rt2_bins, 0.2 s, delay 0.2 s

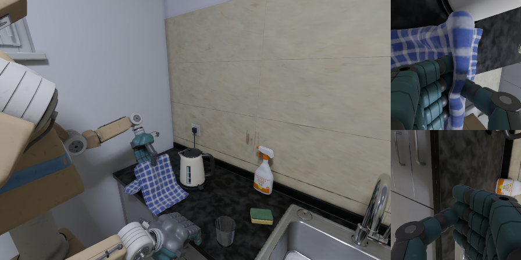R 331 -314 919, 76 0 -65, 64 -9 76, 0, tips 0 -9 177, 43 5 182, 14 5 182, -14 5 182, -43 5 182. L 561 113 979, -5 -47 -88, -13 -87 47, 0, tips 0 14 176, 43 -8 182, 14 -8 182, -14 -8 182, -43 -8 182. Camera -59 -652 1515, 76 55 -34, 58 -81 -3

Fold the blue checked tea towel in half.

0 128 128 128 128 128 128 255 128 120 132 128 131 130 128 132 130 128 132 130 128 131 130 128 129 134 122 129 128 255 128 128 128 128 128 128 128 128 128 128 128 128 128 128 128
